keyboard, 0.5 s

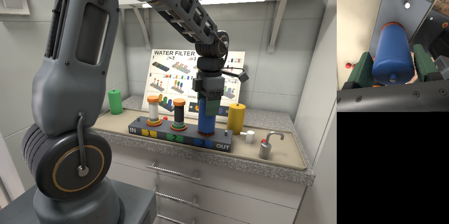R 120 234 566, 0 100 0, 19 0 -98, 65. Camera 364, -1 40 91, 100 2 0

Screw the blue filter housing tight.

> d1 q64
